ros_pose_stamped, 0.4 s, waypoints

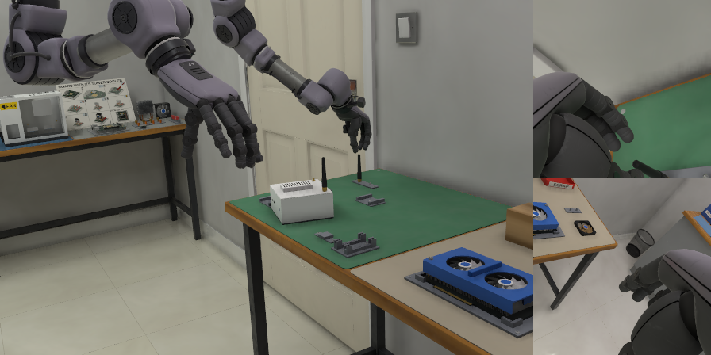R 400 -300 303, 0 0 -100, 100 0 0, 96, tips 15 -12 123, 26 105 124, 5 106 125, -16 106 122, -40 102 103. L 237 584 111, 0 0 -100, -12 -99 0, 27, tips 15 -26 124, 22 -68 125, 5 -68 125, -11 -40 66, -27 -38 59. Base. Camera 885 -922 475, -53 81 -26, 85 53 -7
right_pose: {position: {x: 0.4000, y: -0.2997, z: 0.3028}, orientation: {x: -0.707, y: -0.707, z: -0.001, w: 0.000}}
right_gripper: {position: 0.0960}
right_thumb: {thumb_x: 0.0150, thumb_y: -0.0121, thumb_z: 0.1231}
right_index: {index_x: 0.0259, index_y: 0.1054, index_z: 0.1244}
right_middle: {middle_x: 0.0050, middle_y: 0.1063, middle_z: 0.1253}
right_ring: {ring_x: -0.0161, ring_y: 0.1062, ring_z: 0.1217}
right_little: {little_x: -0.0397, little_y: 0.1020, little_z: 0.1032}
left_pose: {position: {x: 0.2372, y: 0.5836, z: 0.1111}, orientation: {x: -0.998, y: 0.062, z: -0.001, w: 0.000}}
left_gripper: {position: 0.0267}
left_thumb: {thumb_x: 0.0153, thumb_y: -0.0261, thumb_z: 0.1241}
left_index: {index_x: 0.0223, index_y: -0.0678, index_z: 0.1253}
left_middle: {middle_x: 0.0050, middle_y: -0.0679, middle_z: 0.1250}
left_ring: {ring_x: -0.0113, ring_y: -0.0401, ring_z: 0.0657}
left_little: {little_x: -0.0270, little_y: -0.0376, little_z: 0.0595}
base: {forward: 0.0000, left: 0.0000, turn_left: 0.000}

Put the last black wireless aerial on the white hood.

right_pose: {position: {x: 0.4001, y: -0.2999, z: 0.3029}, orientation: {x: -0.707, y: -0.707, z: 0.000, w: 0.000}}
right_thumb: {thumb_x: 0.0150, thumb_y: -0.0120, thumb_z: 0.1231}
left_pose: {position: {x: 0.2374, y: 0.5834, z: 0.0466}, orientation: {x: -0.998, y: 0.061, z: 0.003, w: 0.000}}
left_thumb: {thumb_x: 0.0153, thumb_y: -0.0271, thumb_z: 0.1241}
left_index: {index_x: 0.0223, index_y: -0.0668, index_z: 0.1253}
left_middle: {middle_x: 0.0050, middle_y: -0.0669, middle_z: 0.1250}
left_ring: {ring_x: -0.0115, ring_y: -0.0402, ring_z: 0.0657}
left_little: {little_x: -0.0271, little_y: -0.0377, little_z: 0.0593}
